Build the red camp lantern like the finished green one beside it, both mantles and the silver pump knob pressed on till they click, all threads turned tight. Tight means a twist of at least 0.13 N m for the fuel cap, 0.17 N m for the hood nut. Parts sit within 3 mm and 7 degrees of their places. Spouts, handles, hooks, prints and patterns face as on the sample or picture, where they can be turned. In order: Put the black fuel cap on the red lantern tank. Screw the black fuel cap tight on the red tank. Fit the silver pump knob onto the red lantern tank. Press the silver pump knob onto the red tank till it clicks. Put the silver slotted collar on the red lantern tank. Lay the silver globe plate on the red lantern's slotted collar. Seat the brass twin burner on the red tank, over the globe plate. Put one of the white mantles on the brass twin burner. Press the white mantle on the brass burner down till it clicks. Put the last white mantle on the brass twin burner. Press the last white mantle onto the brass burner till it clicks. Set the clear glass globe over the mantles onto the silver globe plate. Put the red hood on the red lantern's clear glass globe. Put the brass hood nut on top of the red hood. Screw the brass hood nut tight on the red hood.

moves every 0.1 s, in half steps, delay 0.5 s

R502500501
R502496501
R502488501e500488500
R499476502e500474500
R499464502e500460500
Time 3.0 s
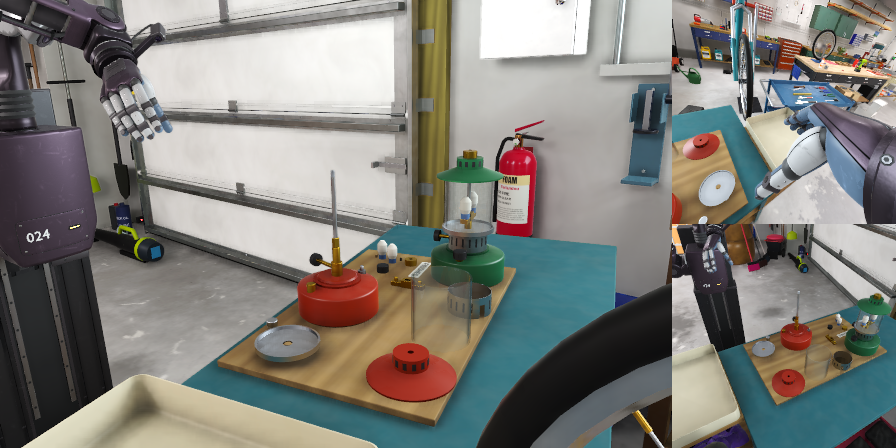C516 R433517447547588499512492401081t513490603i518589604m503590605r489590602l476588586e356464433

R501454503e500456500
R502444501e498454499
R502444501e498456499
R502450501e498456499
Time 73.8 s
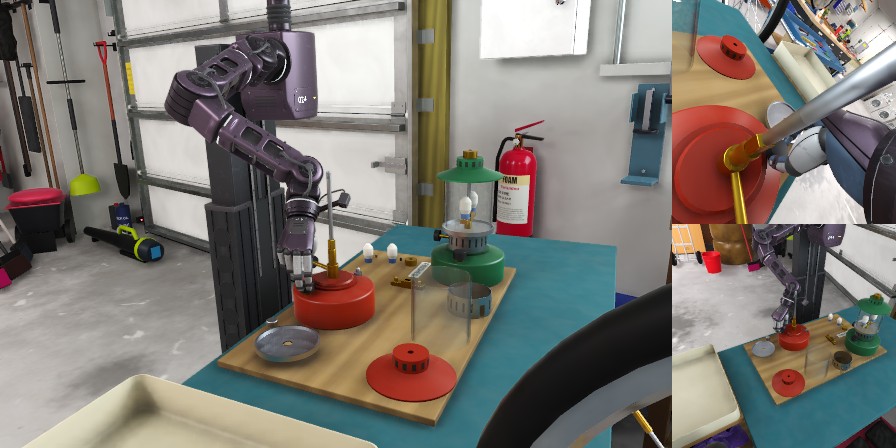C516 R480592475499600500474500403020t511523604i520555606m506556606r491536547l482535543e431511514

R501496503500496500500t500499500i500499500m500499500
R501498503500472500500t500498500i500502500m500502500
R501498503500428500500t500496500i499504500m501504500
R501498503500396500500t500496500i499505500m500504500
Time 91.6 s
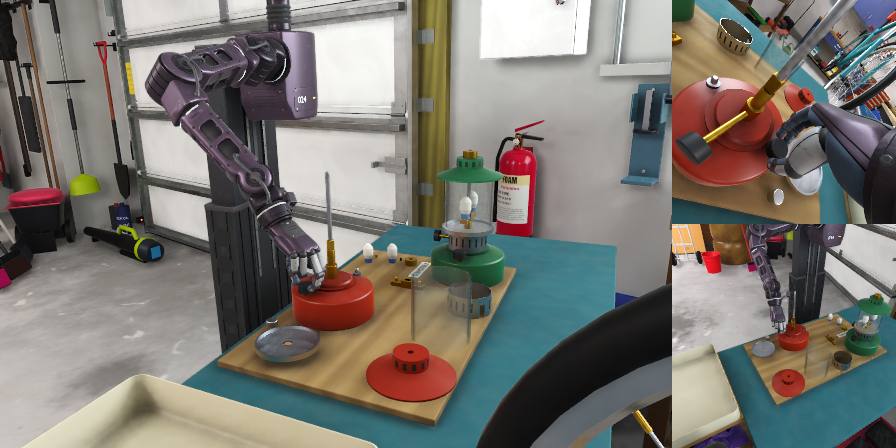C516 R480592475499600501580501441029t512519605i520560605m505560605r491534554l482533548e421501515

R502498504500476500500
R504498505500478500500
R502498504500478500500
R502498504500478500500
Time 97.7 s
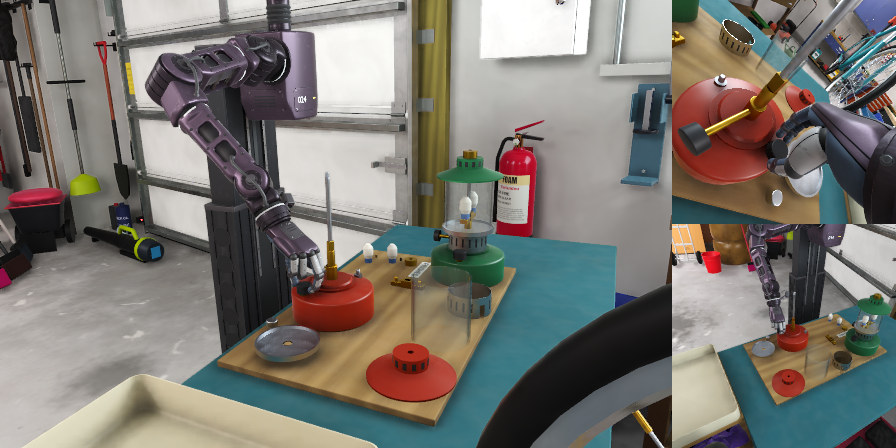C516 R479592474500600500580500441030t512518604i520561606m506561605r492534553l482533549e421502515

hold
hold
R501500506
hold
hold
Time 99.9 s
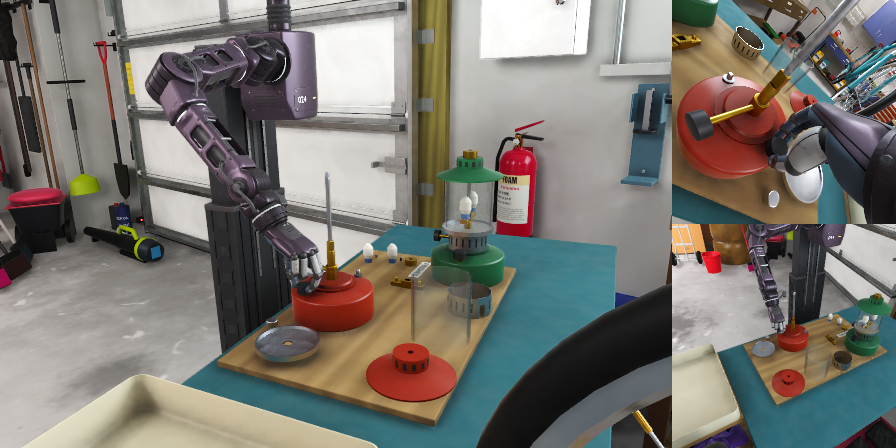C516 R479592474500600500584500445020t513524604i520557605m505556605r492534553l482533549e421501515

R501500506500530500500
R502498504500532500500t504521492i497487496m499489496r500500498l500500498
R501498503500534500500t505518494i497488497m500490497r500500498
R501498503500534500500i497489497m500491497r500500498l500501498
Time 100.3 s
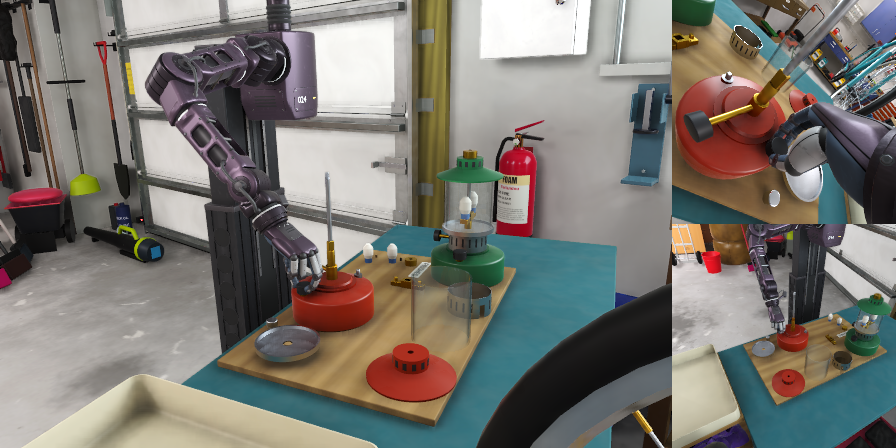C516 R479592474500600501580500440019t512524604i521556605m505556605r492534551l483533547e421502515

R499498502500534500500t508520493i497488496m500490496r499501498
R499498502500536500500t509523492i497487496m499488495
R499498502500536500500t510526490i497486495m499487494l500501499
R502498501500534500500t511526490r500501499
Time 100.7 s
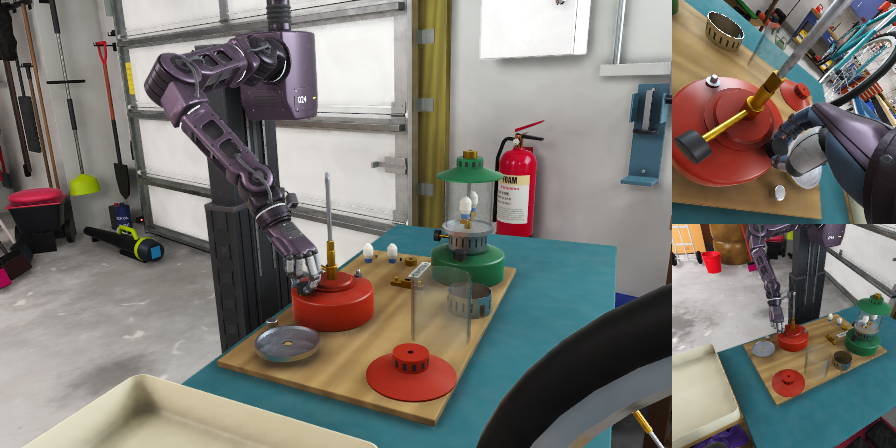C516 R479592475500600500565500424019t509524604i521555606m505556605r492534549l482533545e421502515

R503498502500528500500
R503498502500520500500i497486495r500501499l500501500
R502498501500514500500
R500498500499512502500
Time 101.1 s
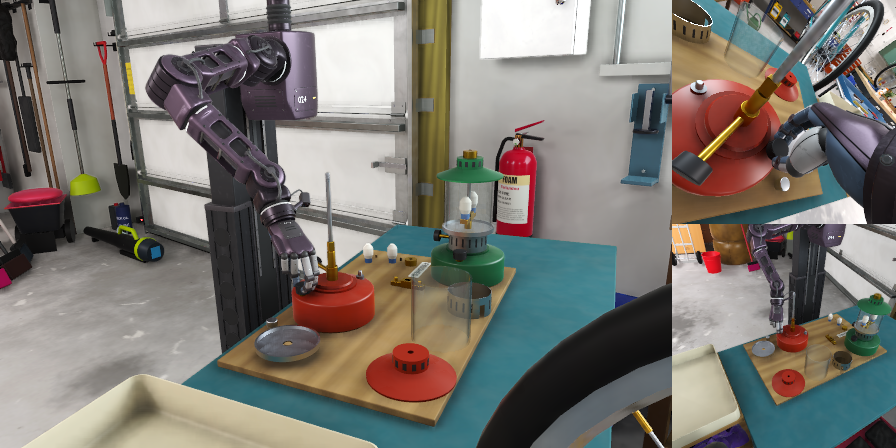C516 R479592475501600500545500410019t509524604i520555605m505555605r491535547l482534543e421503515

R500498500499512502500t511527489
R501498503500512500500
R501498503500510500500
R502498501500510500500
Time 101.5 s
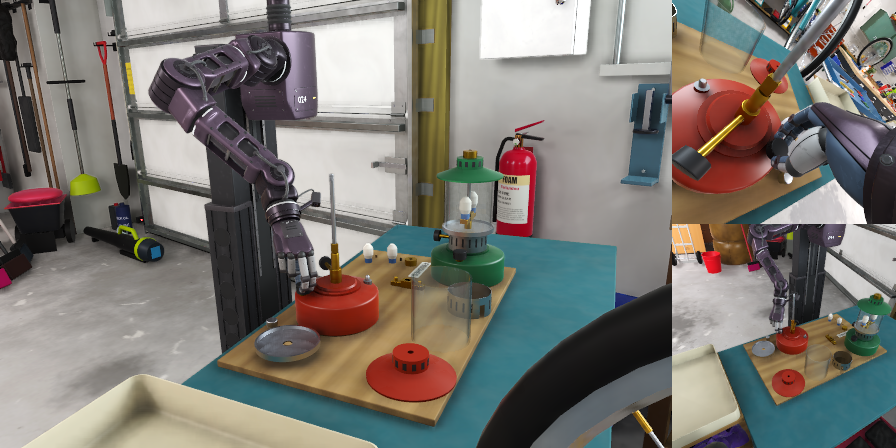C516 R479592475501600500533500406019t509523604i520555605m505555605r491536547l482535543e422504515

R501498503500498500500t513527489m499489496
hold
hold
hold
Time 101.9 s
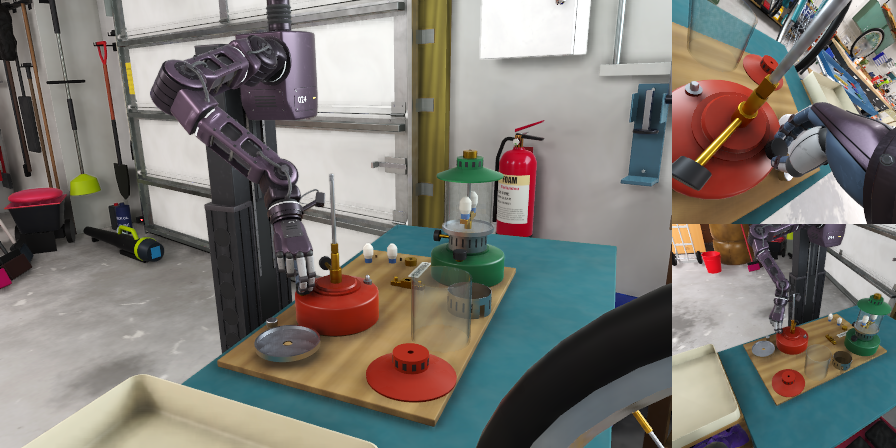C516 R479592475500600500526500403019t509523604i520555605m505555604r491536547l482535543e423505515

hold
Rt510518494i498490497m500493497
Rt502504499i500498499m500498499
Rt500498500i500502500m500501500
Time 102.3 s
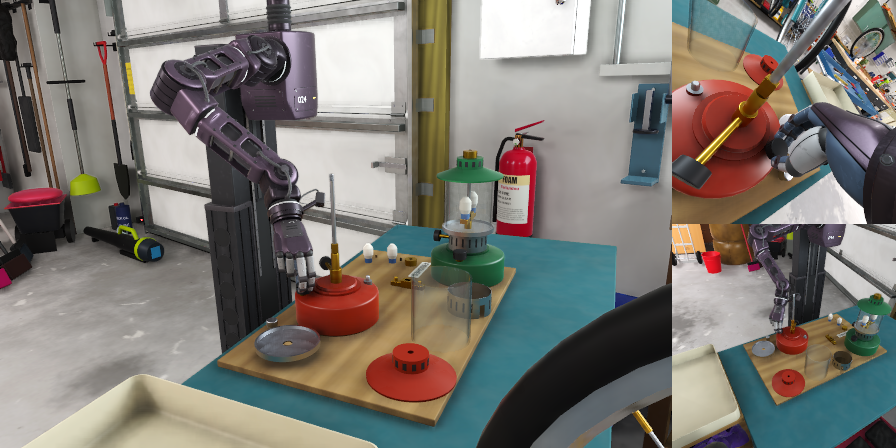C516 R479592475500600500528500404020t509523604i520555605m504555605r491536547l482535543e423505515

Rt500497500i500504500m500503500
Rt501493500i499506500m500507500r500500501l500500501
Rt503493500i499506500m500507500r500499503l500498502
Rt503496500i500503500m501504500r500497504l501497503
Rt503499500i500501500r500499505l500499503
Rt502501500l500500502
Rr500499503l500500501
Rr500500502l501500501
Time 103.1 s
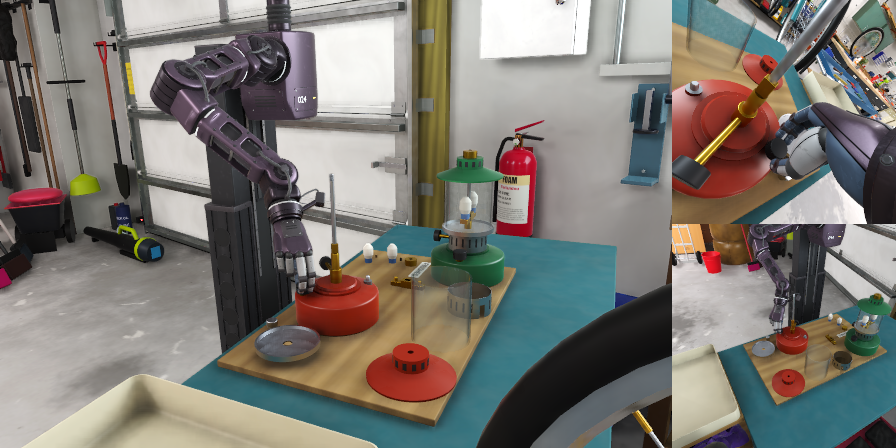C516 R479592475500600500527500404032t510517604i520561605m504561605r492535548l481535544e423505515

Rr500500502l501500501
Rl500500501
Rr500500502l500500501
Rr500500501l500500501
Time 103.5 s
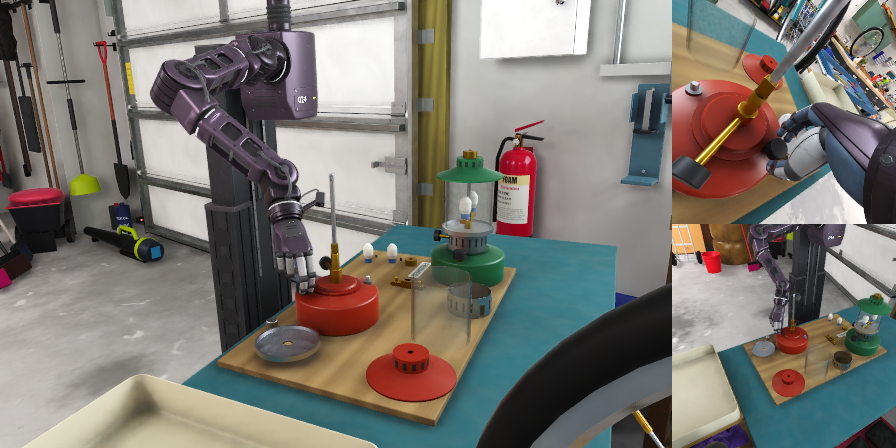C516 R479592475500600500527500404034t513516604i520562605m505563605r492533553l482533547e423505515

R502498501l500500501
R500498500l500500501
hold
R500498500
Rl501500501
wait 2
R501488503
R501474503
R493482500501508496500
R483506496502518489500
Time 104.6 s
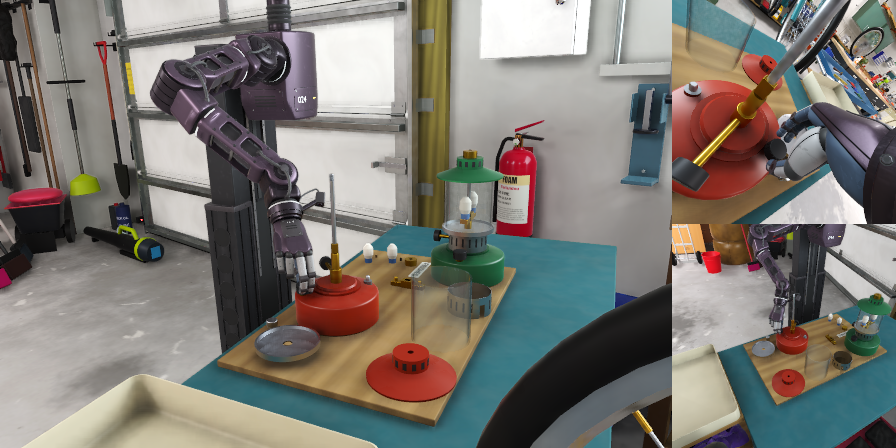C516 R479592474500600500527500404034t513516604i520562605m505563605r492534555l482533550e423505515

R476524494503526485500
R471526490503530481500
R468522491503532478500
R467520493501532477500
R467520493499530476500
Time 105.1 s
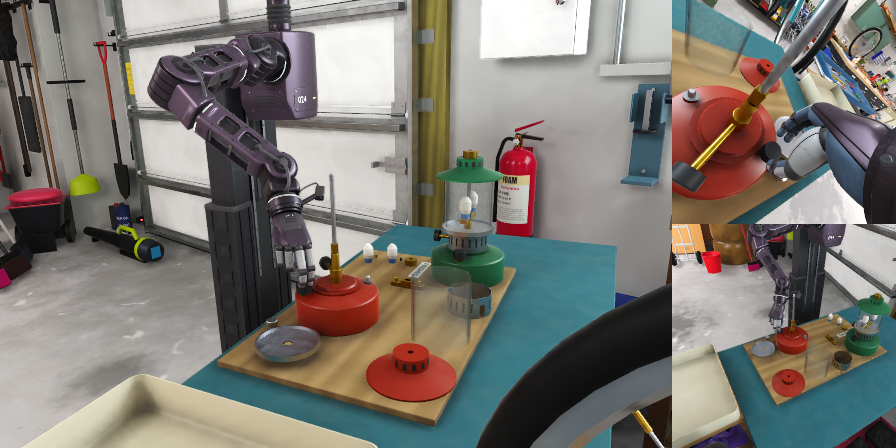C516 R478589474502600500524500403034t513516604i520562605m505563605r492534555l482533550e421503515

R467520493499530476500
R467520493498530477500
R468520494496530476500
R474516495496526481500
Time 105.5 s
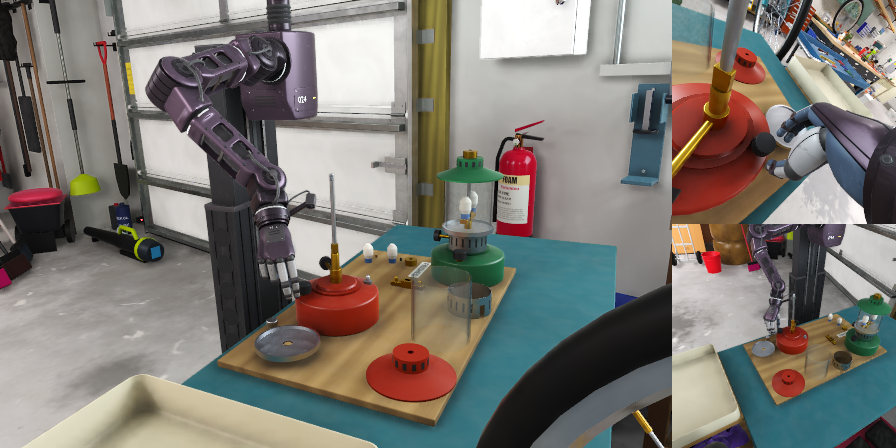C516 R472594472517599500503500400034t513516604i520562605m505563605r492534555l482533550e420503516

R482512498495520485500
R489508498497512491500
R494504498498508496500
hold
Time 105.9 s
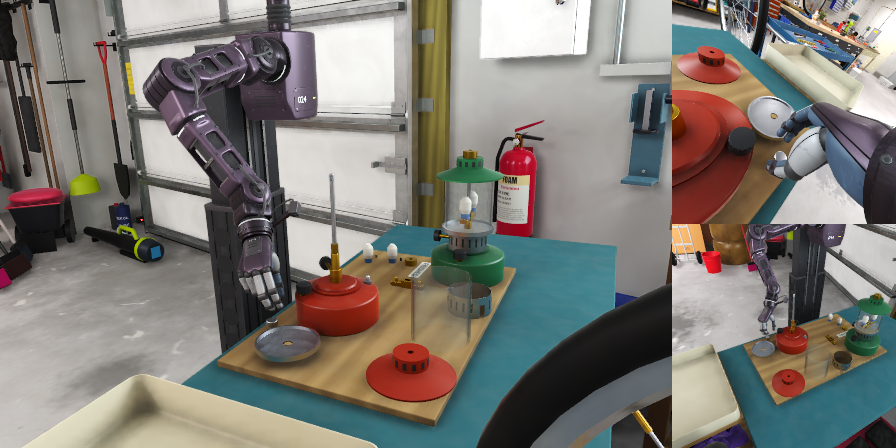C516 R465599470534594493479500402034t513516604i520562605m505563605r492534555l482533550e419505516

hold
hold
hold
Rt500496501i499505501m499494498
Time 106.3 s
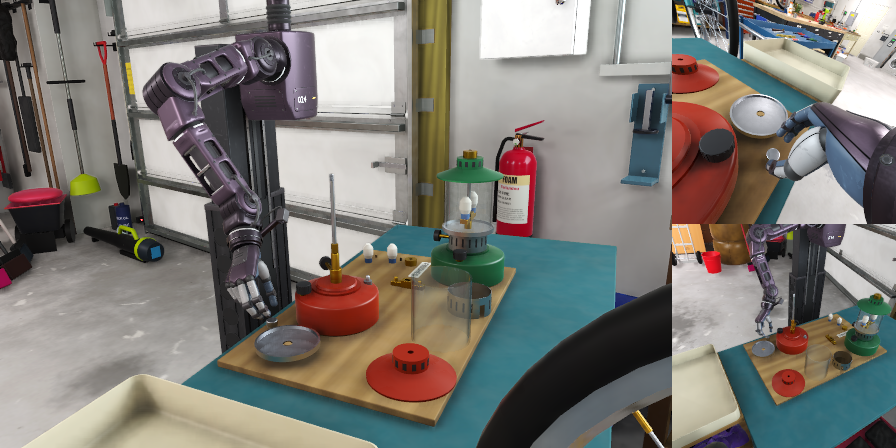C516 R462601469540591487470500405034t513516604i520562605m505563605r492534555l482533550e419507517

Rt500487501i497515501m499483487
Rt500479500i496522499m499475470
Rt500478498i495520497m500482467
Ri495512497m501491475
Rm501499487
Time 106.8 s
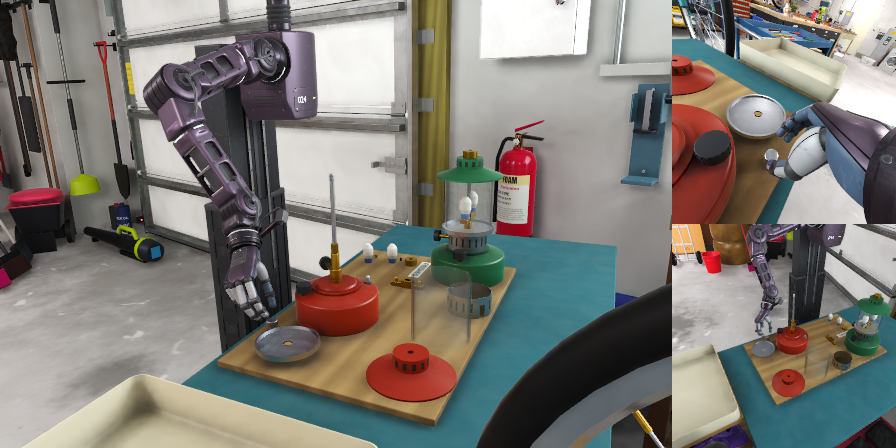C516 R462601469540591487469500405035t513514605i519565606m505559604r492534555l482533550e419507517

Rm501500493
Ri500501500m500500496
hold
hold
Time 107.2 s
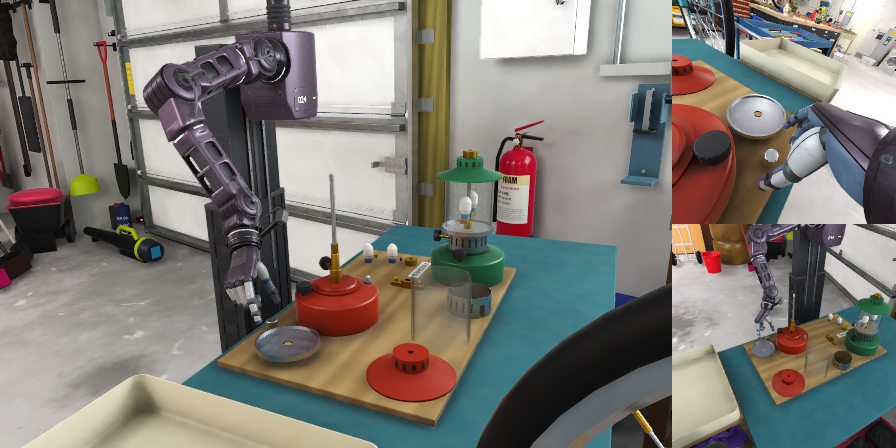C516 R462601469540591487469500405058t512491603i513588604m505536568r492534555l482533550e419507517

hold
hold
hold
hold
hold
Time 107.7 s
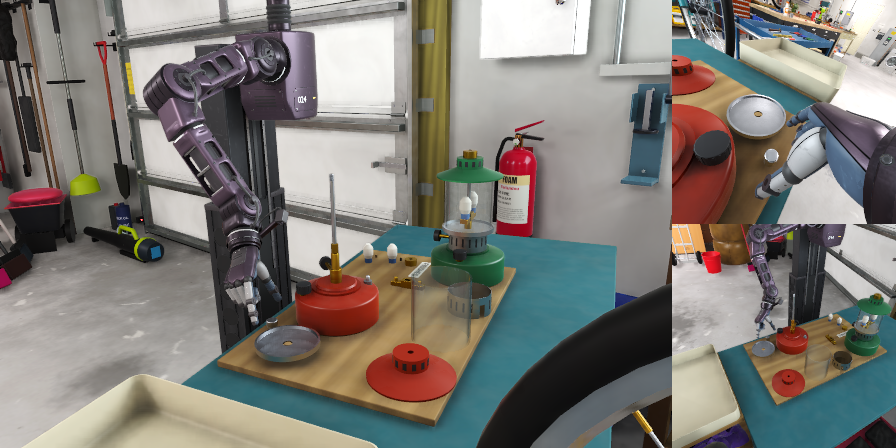C516 R462601469540591487469500405060t512490603i513589604m505536562r492534555l482533550e419507517

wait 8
R502506504t500513502i500487502
R504512505t500517502i500483502
R505516503t500515501i500485501
R505516503t500510500i500489500
R505516503t500510500i500490500
R504514501t500505500i500496500
R504514501t501513498i501489498m500500498r500500498l500500498
R503512499t500503500i500497500m500501500r500500501l500499500
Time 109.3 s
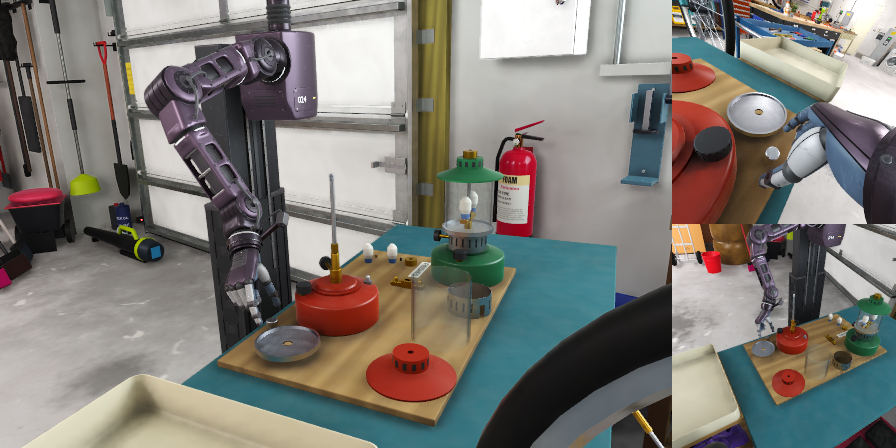C516 R462603469540591487469500405038t513504605i513573606m505536562r492534555l482533550e420509517

Rt500501500i500497500m500500501r500500501
Ri499503500m500500501r500500501l500500501
Rt500499500
hold
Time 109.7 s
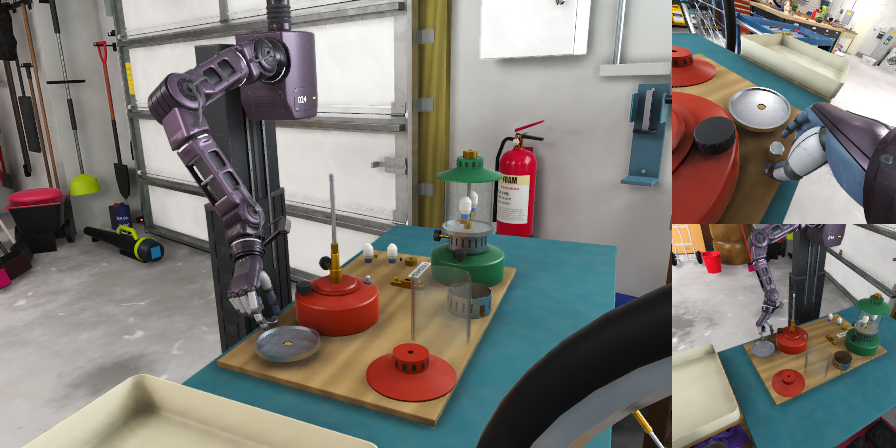C516 R463606469540591487469500405020t513517604i513561605m505536561r492534555l482533549e421512517

hold
Rt500506500i500496501
hold
Ri500496500
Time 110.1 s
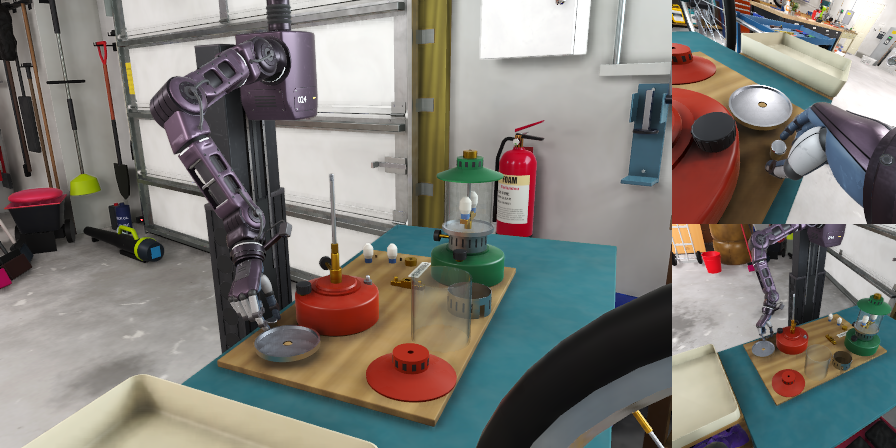C516 R463607469540591487469500405022t513515605i513563605m505537562r492534556l482533550e421513517

Rt500505500i500493500
Rt500504500
Rt500504500i500494500
Rt500504500i501493500
Rt500502499i501496499
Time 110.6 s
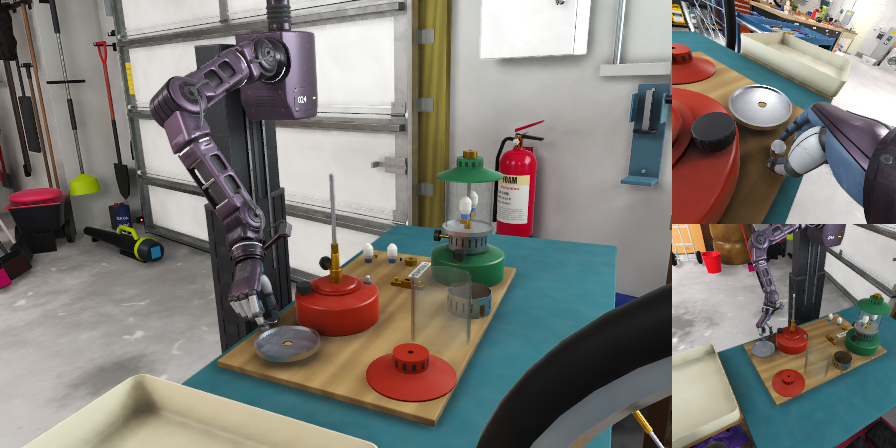C516 R463607469540591487469500405015t513521605i513560606m505536562r492534556l482533550e421513517

Rt500508498i501491497m500500499r500500498l500500499
Rt501514496i502487495m500500497l500500498
Rt501516495i502486495r500500497l501500498
Rt502517495i502486495m500500497l501500498
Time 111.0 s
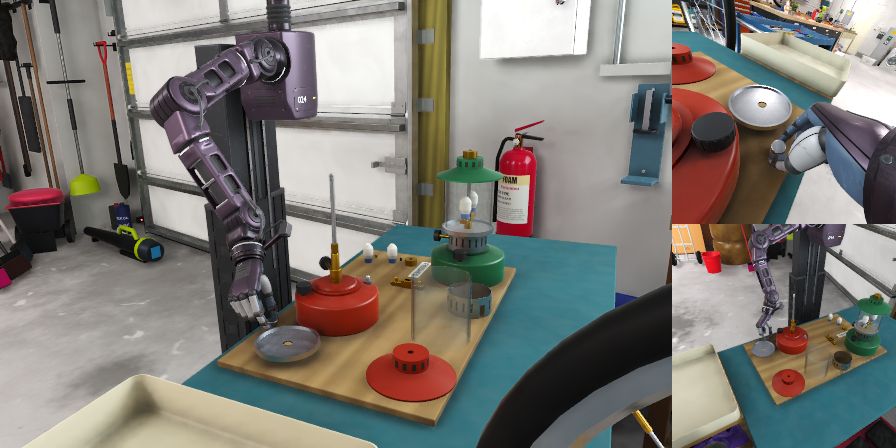C516 R463607469540591487469500405009t513524605i513554606m505537562r492534556l482533550e421513517

Rm500500497r500500498l501500498
Rr500500498l500500498
Rm500500497r500500498l500500498
R501496503
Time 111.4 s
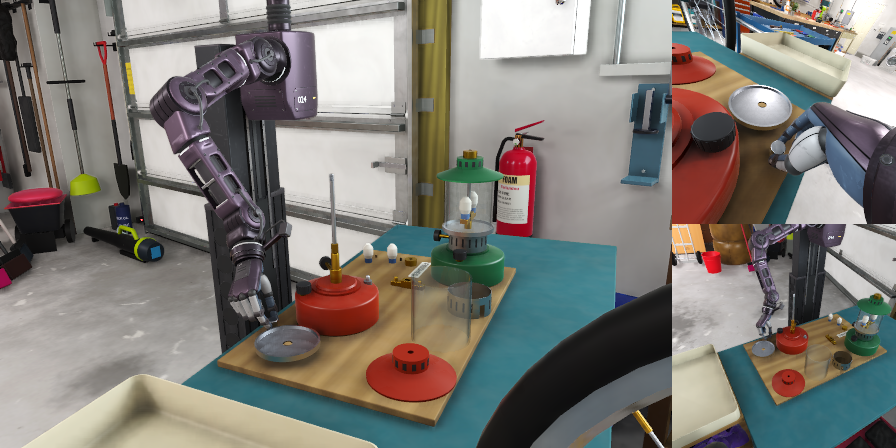C516 R463607469540591487469500405007t513525604i513552605m505537560r492534553l482533548e421513517

R501484503m500500498r500500498l500500498
R501468506m500500498r500500498
R503444521500502500500
R503426540500504500500
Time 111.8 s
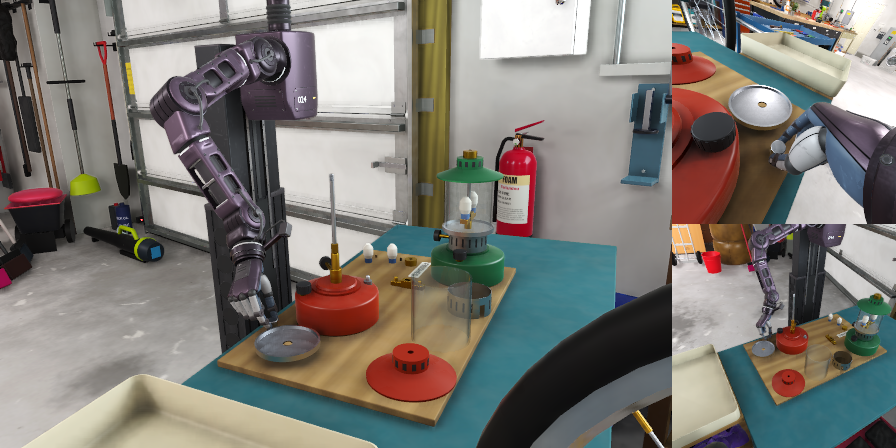C516 R463607469540591487469500405007t513525605i513552605m505537556r492533551l482533546e421513517

R510418557500508500500m500501498r500501499l500501499
R524420566500508500500
R543426566501508498500
R560436561501508498500
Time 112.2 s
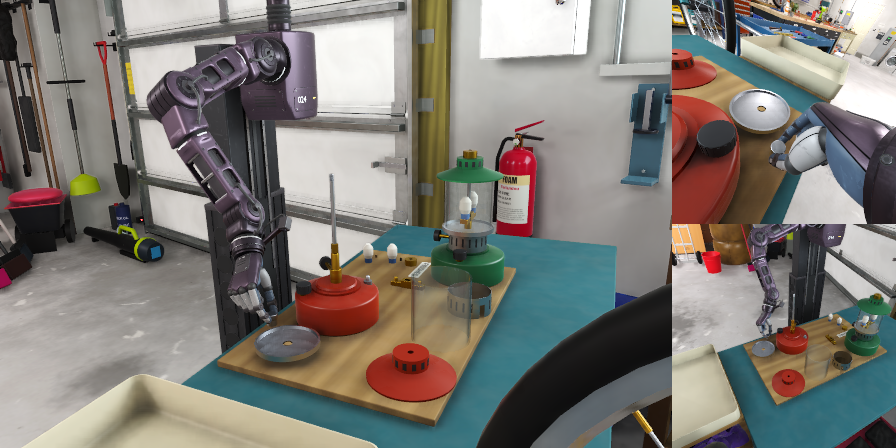C516 R463601470540591486468500405007t513525605i513552605m505537554r492533549l482533544e419507517

R579450554500508500500r499501499l500501499
R590462545500506500500
R597476535500506500500
R595486526e553560489
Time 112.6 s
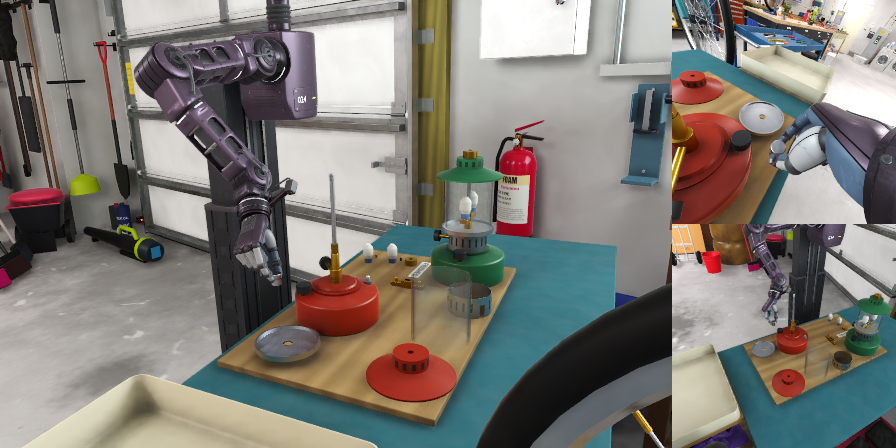C516 R468585482539591484463499407008t513525605i513552605m505538552r492534548l482534543e416495517

R581496515500504500500r500501499e562538486
R564500504e563510484
R550504497500504500500e558496485
R545504493e554490487
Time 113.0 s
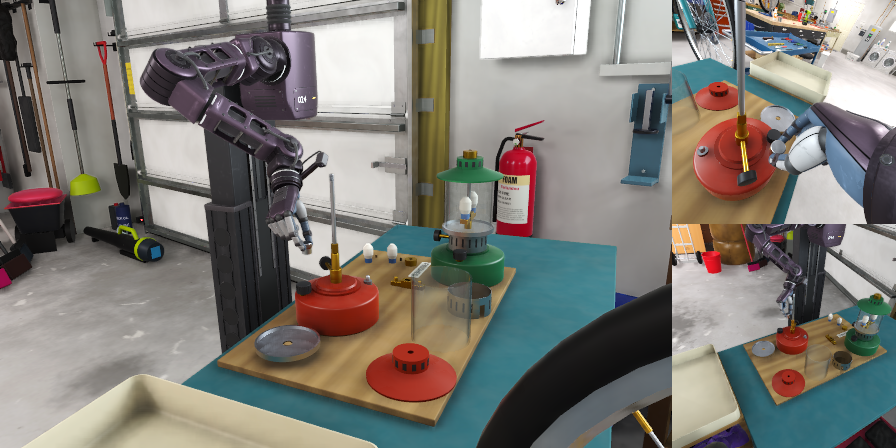C516 R484577491538591482459500409008t513525605i513552605m505538552r491535547l482535542e421503515

R545508486e552496491
R545524465500504500500e551508495
R540540450500506500500
R525540461
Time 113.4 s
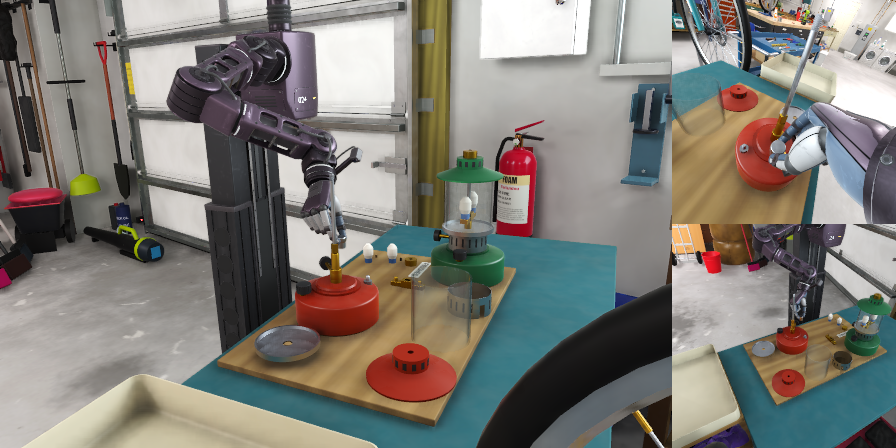C516 R498577493538591482456500410008t513525605i513552605m505538552r491536547l482535542e433508512

R509532482
R499518497
R499508502
hold
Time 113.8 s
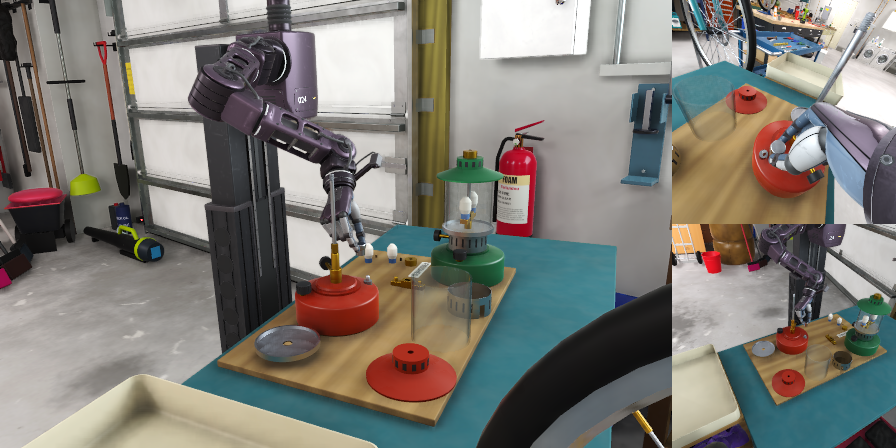C516 R508583485537591481453500411008t513525605i513552605m505538552r491536547l482535542e444509511

hold
R499500502
hold
hold
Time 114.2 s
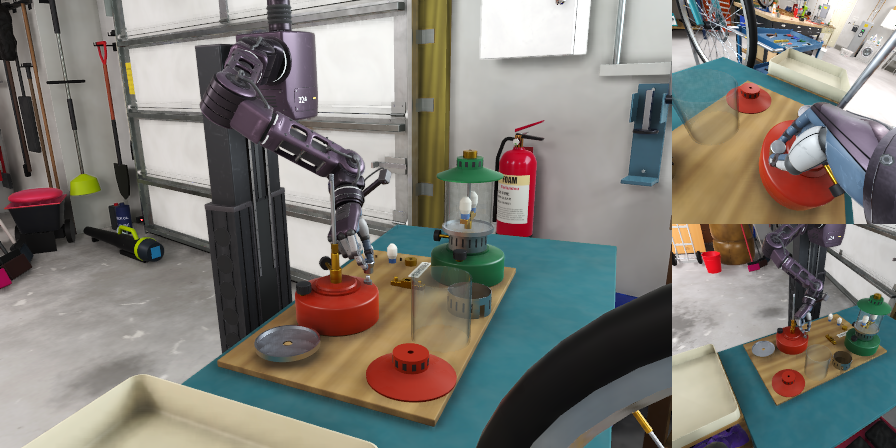C516 R508587483537591481453500412008t513525605i513552605m505538552r491536547l482535542e446511512

hold
R501500503
R498504503
R498508503498500499500
R498508503
R501508503
R501508503
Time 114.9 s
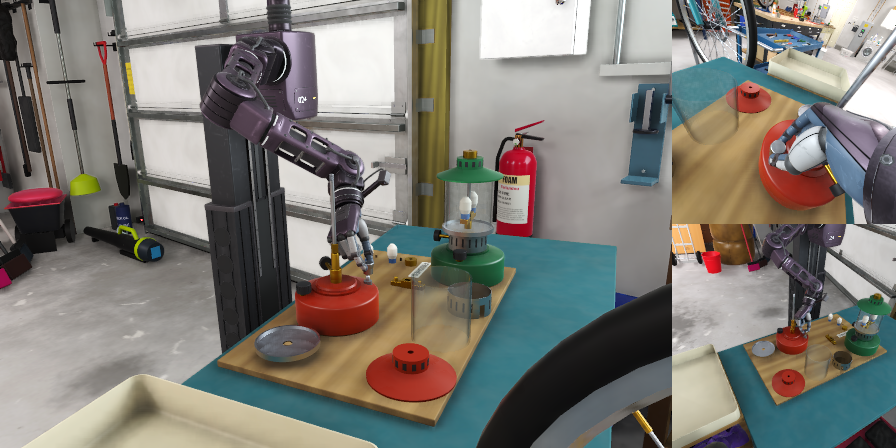C516 R508587483537591480453500412008t513525605i513552605m505538552r491536547l482535542e446512512

R501508503
R501508503
R501506503
hold
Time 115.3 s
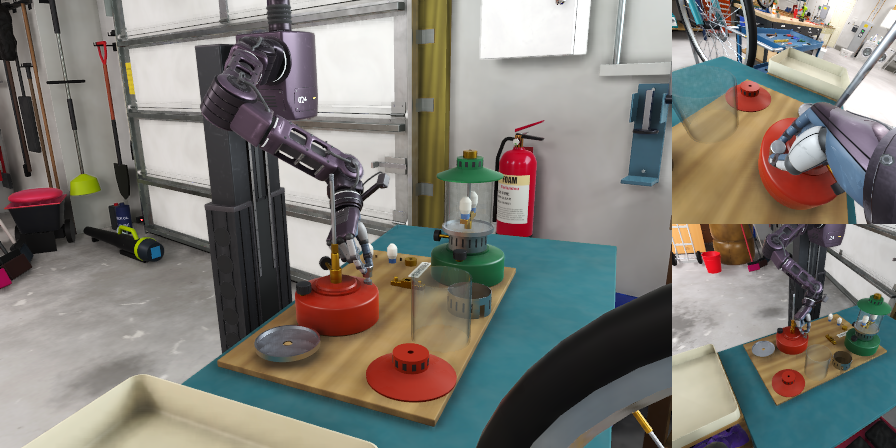C516 R508589483538590480453500412008t513525605i513552605m505538552r491536547l482535542e447513512

hold
Rt502511496i502490497
Rt500503499i500497499
Rt500498500i500501500
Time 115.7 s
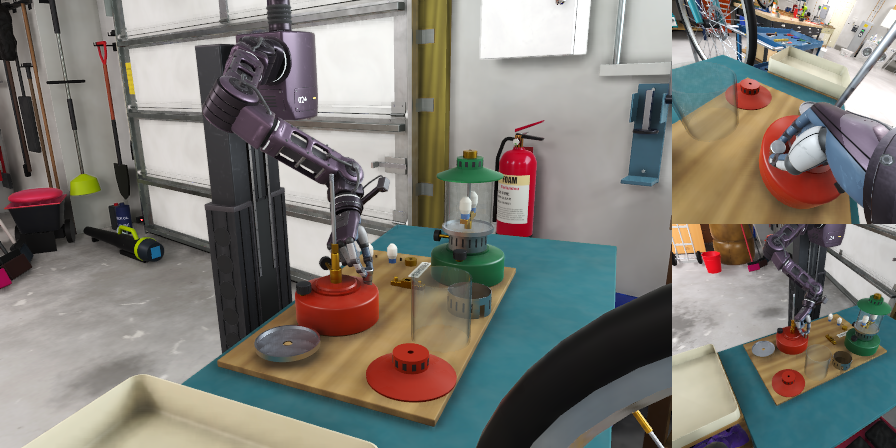C516 R508590484538590480453500412008t513525605i513552605m505538552r491536547l482535542e447513512

Rt500496500i500503500
Rt500495500i500505500
R499498502t499494500i500507500m500500502r500500501l500500502
Rt499496500i500505500m500500505r500498505l501498503
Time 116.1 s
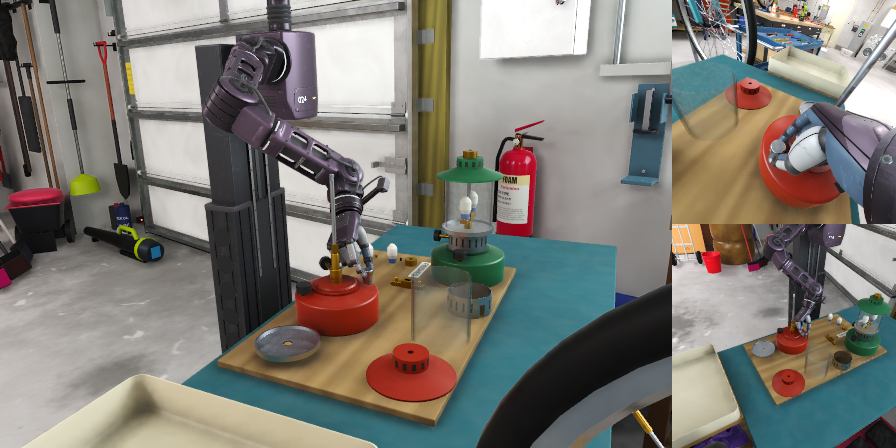C516 R508590484538590480453500412009t513524604i513553605m505538552r491536547l482535542e447514512

Rt500498500m500500506r500499504l500499504
Rm500500505r500499506
Rm500500504l500500502
Rm500499504r500499504
Rt500501500m500500502r500500502l500500501
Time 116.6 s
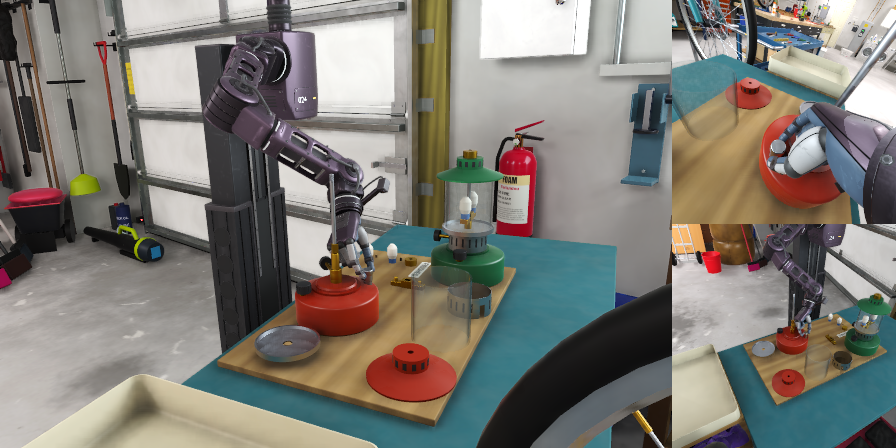C516 R508591484538590480453500412018t513518604i513560605m505538554r491535548l482534544e447513512

Rm500500501l500500501
Rm500500501l500500501
R501492503l500500501
R501482503l501500501
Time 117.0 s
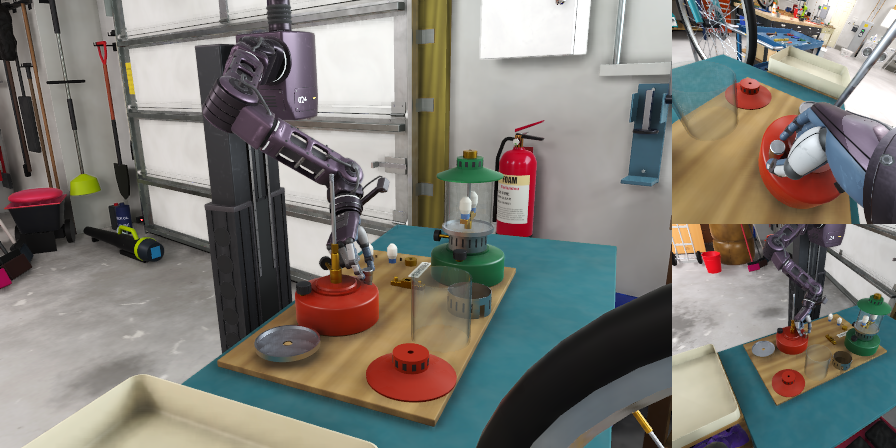C516 R508590484538590480453500412019t513517604i513561605m505537560r491534554l482534547e447513512

R505476508
R510476518
R511484524l500500501
R511492524
R508498517
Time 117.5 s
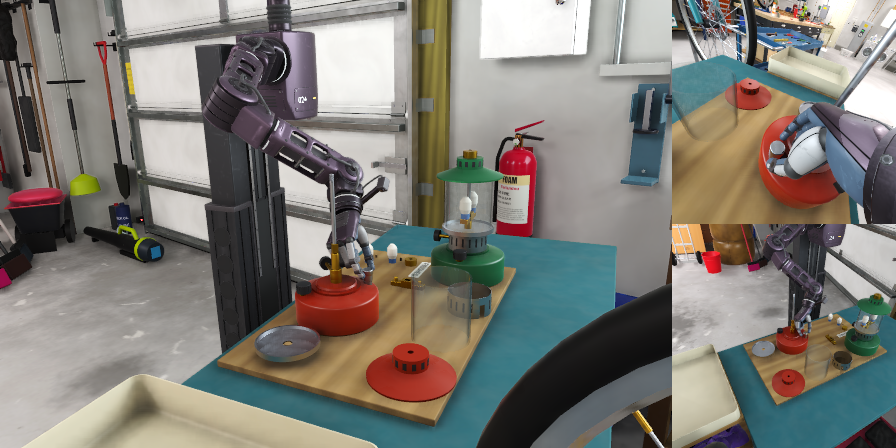C516 R508589484538590480453500412018t513518604i513561605m505537562r491534555l482534548e447513512

R505500510l500499501
R503500507
hold
hold
